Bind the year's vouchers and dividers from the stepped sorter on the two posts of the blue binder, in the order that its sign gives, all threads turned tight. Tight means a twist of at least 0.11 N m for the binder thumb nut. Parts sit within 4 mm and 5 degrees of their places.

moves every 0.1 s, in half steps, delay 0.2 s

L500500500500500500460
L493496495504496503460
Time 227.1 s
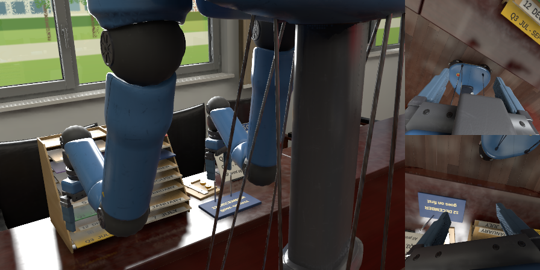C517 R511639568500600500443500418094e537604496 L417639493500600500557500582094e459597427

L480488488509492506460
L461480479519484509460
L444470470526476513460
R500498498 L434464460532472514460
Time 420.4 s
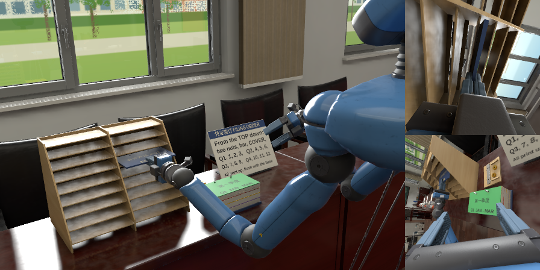C517 R560625619414551500541569559094e633661581 L445636603441500581500400500005e535665505

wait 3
L500496498
hold
hold
L500498500
hold
L502498498
L508496489
L516496476
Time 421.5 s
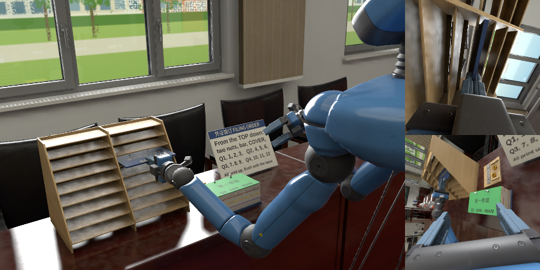C517 R560625619414551500541569559094e633661581 L445636603441500581500400500005e535665505

L527496462
L535498449
L543498436
L549498429
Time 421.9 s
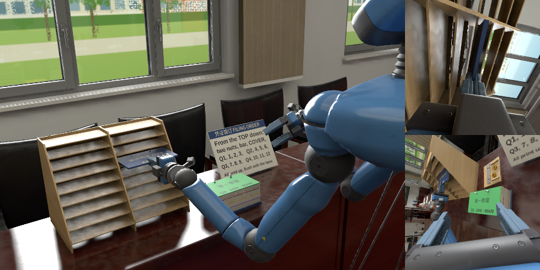C517 R560625619414551500541569559094e633661581 L450636596441500581500400500005e540670500

L546498435
L542498446
L546502467
L557508487500498500500
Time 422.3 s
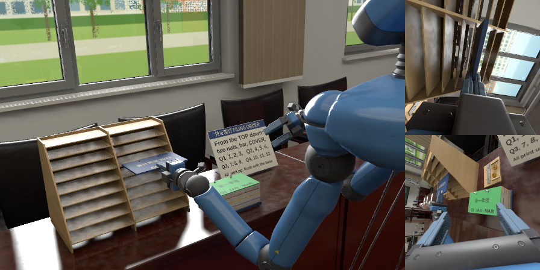C517 R560625619414551500541569559094e633661581 L461635581441500581500400500005e549676490

L574512508
L589516523
L596520531
L596520535500502500500
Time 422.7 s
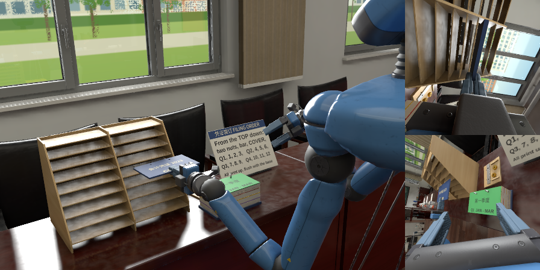C517 R560625619414551500541569559094e633661581 L474638580440500580500400500005e560679485

L593522536
L593522538500504500500
L591524540
L590528542500504500500
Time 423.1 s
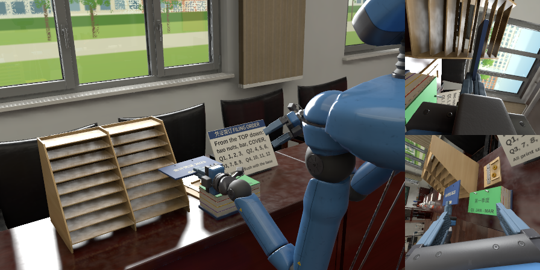C517 R560625619414551500541569559094e633661581 L498643589441500581500400500005e568680480

L590532542500504500500
L587532539502504500500
L575534535502504502500
L560534528
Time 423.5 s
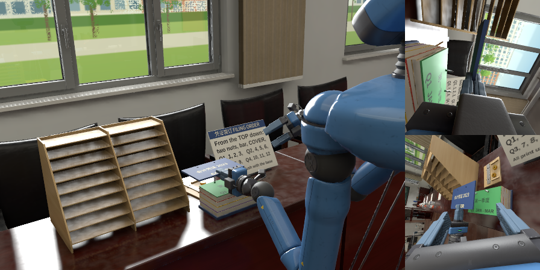C517 R560625619414551500541569559094e633661581 L518650598443500582500400500005e571681479

L536532516
L513528506
L504516503
L500504500
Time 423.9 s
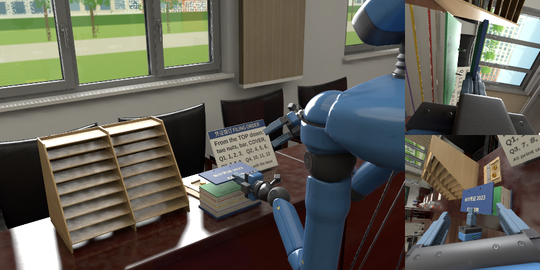C517 R560625619414551500541569559094e633661581 L527658602444500583501400500005e572681478

hold
hold
L498506498
L497514495502502498500
L497520495
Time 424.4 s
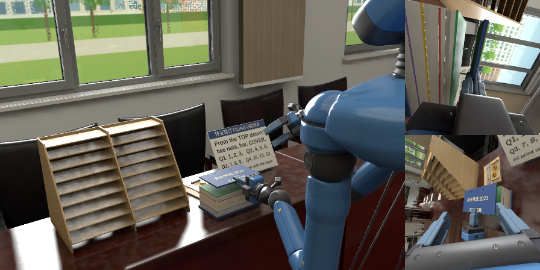C517 R560625619414551500541569559094e633661581 L527658602444500583501400500005e572681478

L498520498498500500500
L500508502492498497500
L500498502489498492500
L498494500488500490500
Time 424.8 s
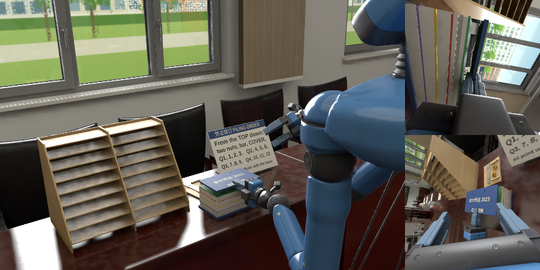C517 R560625619414551500541569559094e633661581 L526663602444501583499400501005e572681477

L498494500489500492500
L500496500
hold
hold
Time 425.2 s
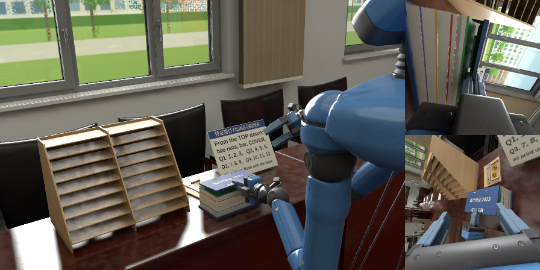C517 R560625619414551500541569559094e633661581 L526662602445512582493401510005e572681479

L500498498500500500512
hold
hold
L500498500
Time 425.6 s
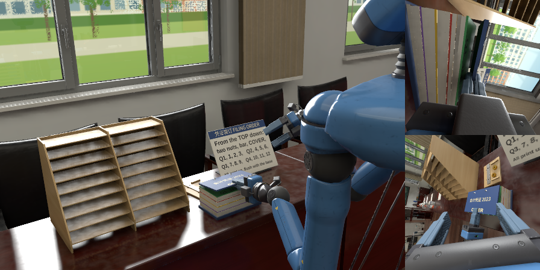C517 R560625619414551500541569559094e633661581 L526662602445512582493401510005e572681479

hold
hold
hold
hold
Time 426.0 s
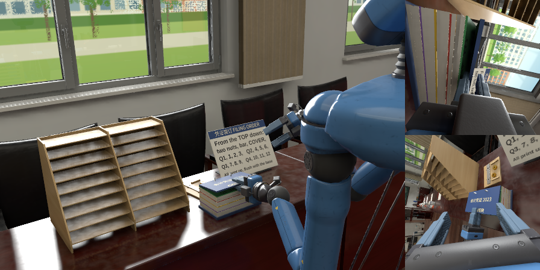C517 R560625619414551500541569559094e633661581 L526662602444512582493401510018e572681479

L508500487
L519498473
L524496464
L523494459498500500523
L508502451489500502500
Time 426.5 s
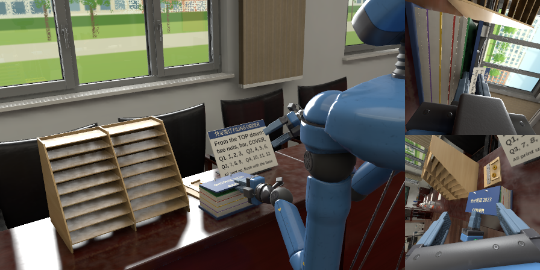C517 R560625619414551500541569559094e633661581 L530662597444512582493401510017e573681474

L489512443477498504500
L470522436468496507500
L459528430466496506500
L450534427464496506500
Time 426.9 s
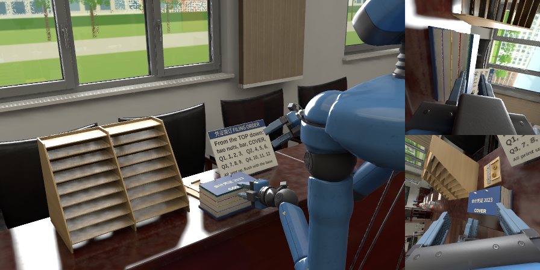C517 R560625619414551500541569559094e633661581 L528664585443523579496403525041e574681465

L444536425464496508500
L440538425464498508500
L436540424462498506500
L434540424463498504500
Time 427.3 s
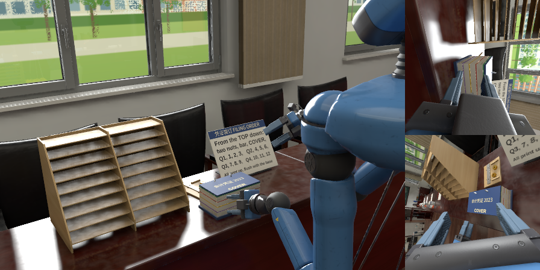C517 R560625619414551500541569559094e633661581 L516672568440540569501413550041e578680459

L434542422465500504500
L435540426467502504500
L440536433469502505500
L456526448475502502500
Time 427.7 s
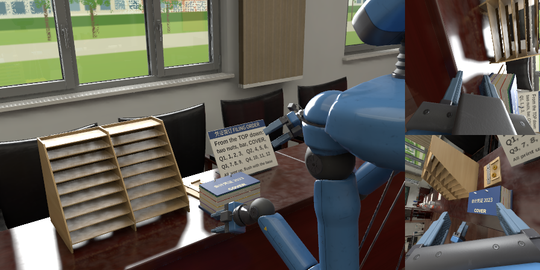C517 R560625619414551500541569559094e633661581 L499682549438556555504432573041e582680459

L471518467484500501500
L485508483492500501500
hold
hold
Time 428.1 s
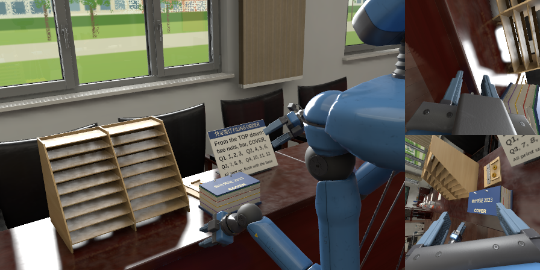C517 R560625619414551500541569559094e633661581 L494686543439561550506440580041e583680462

hold
R500498500 L500498500
R500490500e500490500 L500492500e500490500
R500482500e500482500 L500482500e500480500
R500474500e500474498 L500472500e500472500
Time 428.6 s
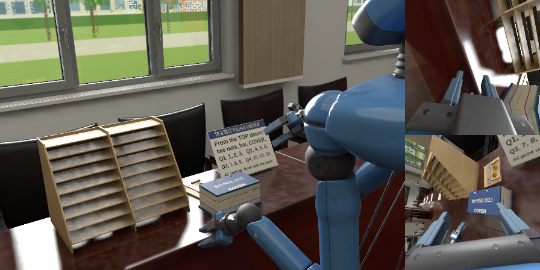C517 R560624619414551500541569559094e633661581 L494685543438561550505440580041e582679462

R500466500e500466498 L502466500e500464500
R500456500e500458502 L502458500e500460500
R502450498e497454506 L500450498e498460502
R502450498e497456506 L500450500e497460504
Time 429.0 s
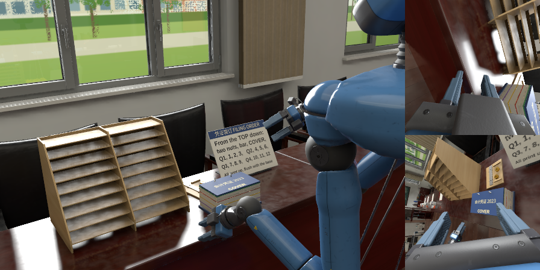C517 R560616619414551500541569559094e633653581 L494677543438561550505440580041e582672462

R500456500e498458502 L500456500e498460502
R500460500e500460500 L500460500e500460500
R500460500e500460500 L500460500e500460500
R500460500e500460500 L500460500e500460500
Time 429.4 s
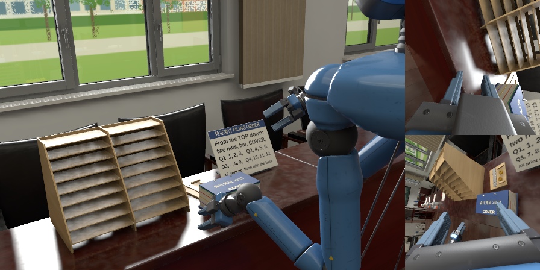C517 R560606619414551500542569559094e633643582 L494667543438561550505440580041e582663462

R500462500e500462498 L500462500e500460500
R500460500e500460500 L500460500e500460500
R500460500e500460500 L500460500e500460500
R500458500e500460500 L500458500e500460500
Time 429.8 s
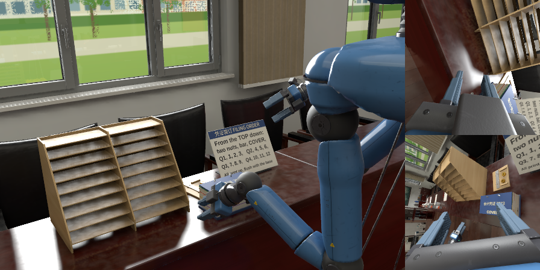C517 R560596619414551500541569559094e633634582 L494657543438561550505440580041e582654462

R500460498e500460498 L500460498e500460500
R500460498e500460500 L500458498e500460500
R500462500e500460500 L500462500e500460500
R500458500e500460500 L500460500e500460500
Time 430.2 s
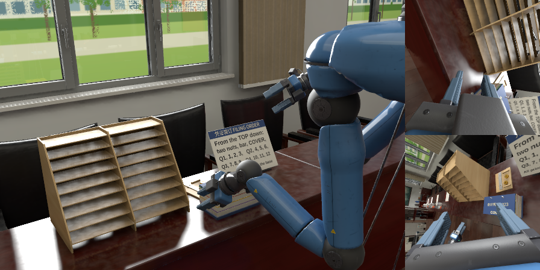C517 R560588619414551500542569559094e632625582 L494649543438561550505440580041e582645462

R500458500e500460500 L500458500e500460500
R500458500e500460500 L500458500e500460500
R500460500e500460500 L500460500e500460500
R500462500e500462498 L500462500e500460500
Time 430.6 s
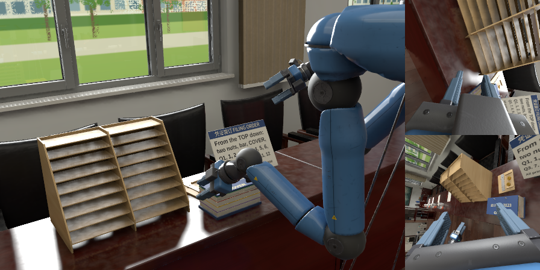C517 R560578619414551500541569559094e632616582 L494638543438561550505440580041e582636462

R500460500e500460500 L500460500e500460500
R500460500e500460500 L500460500e500460498
R500460498e500460498 L500460500e500460498
R500460498e500460500 L500460500e500460500
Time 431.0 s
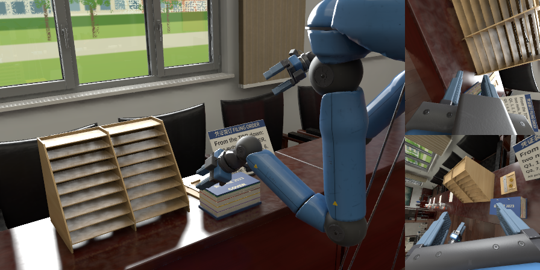C517 R560570619414551500541569559094e632607582 L494631543438561550505440580041e582627462

R500460500e500460500 L500462498e500460498
R502466500e503464496 L500466498e503460496
R502476500e505472493 L500476500e503464496
R500486500e503484494 L502486500e503478496
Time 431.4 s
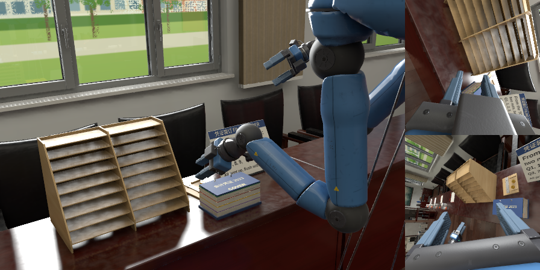C517 R560561619414551500541569559094e633599582 L494622543438561550505440580041e582618462

hold
L500498500
hold
hold
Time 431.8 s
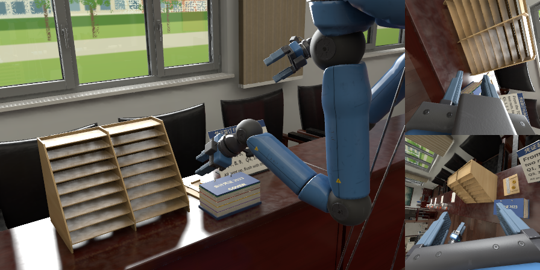C517 R560560619414551500541569559094e633597581 L494621543438561550505440580041e583615462

hold
B501500499
B505499493
B512498483
B519497472
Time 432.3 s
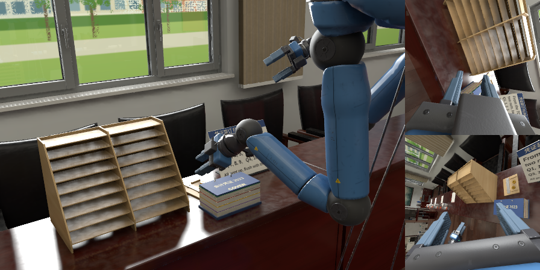C517 R561560619414551501542569559094e634597582 L494621544439561550506440580041e582615463

B525496463
B530494457
B532494454
B531494455
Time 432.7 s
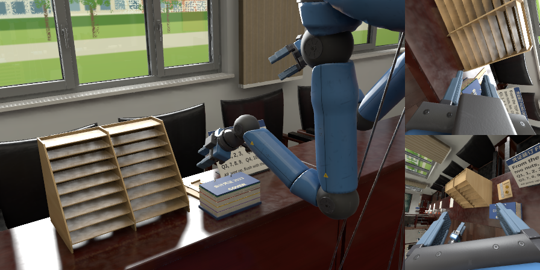C517 R570560633415551509547569555094e640597590 L496621564444561556513440579041e576615478

B527495459
B523496465
B517497474
B510498485
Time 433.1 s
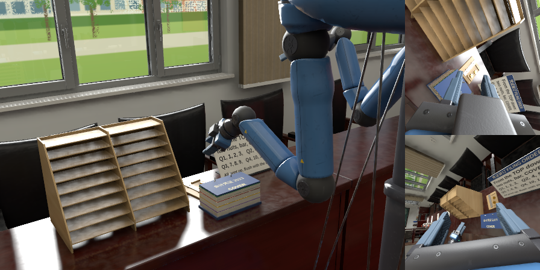C517 R585560654417551520554569548094e648596600 L503621595452561563524440577041e570615497

B504500493
B505501491
B512502481
B521502470
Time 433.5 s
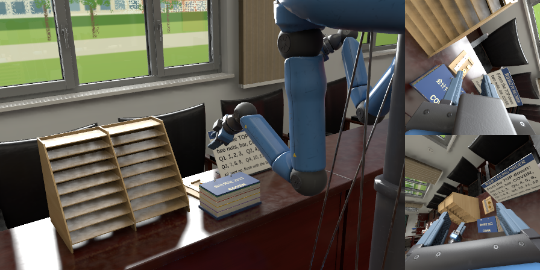C517 R591560659417551524556569545094e651596602 L506621604454561565527440575041e569615502

B527502463
B531502458
B532503455
B530503456
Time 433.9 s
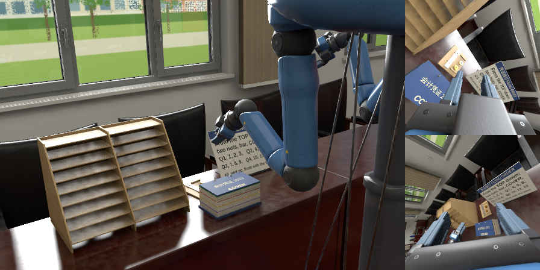C517 R603560671421551533561569539094e656597608 L513621626462561570536440572041e564615517

B526502460
B522501467
B516501477
B508501488
